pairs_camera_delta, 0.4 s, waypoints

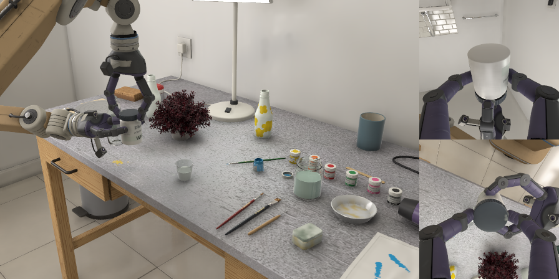R -180 -60 1033, 0 91 42, -92 -17 37, 40, tips 0 -27 145, 0 30 146. L -183 -32 1047, 84 3 -54, 51 -37 78, 39, tips 0 29 146, 0 -26 145. Camera 589, -1 -91 -42

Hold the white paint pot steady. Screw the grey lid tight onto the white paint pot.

R: position x=+2 y=-1 z=-1 rotation rx=+0.0 ry=+0.6 rz=-0.1 grip=-15 thumb thumb_x=+0 thumb_y=+25 thumb_z=-10 index index_x=+0 index_y=-39 index_z=-16 | L: position x=-1 y=+0 z=+1 rotation rx=+0.0 ry=-0.5 rz=-0.3 grip=-6 thumb thumb_x=+0 thumb_y=+0 thumb_z=+0 index index_x=+0 index_y=+0 index_z=+0
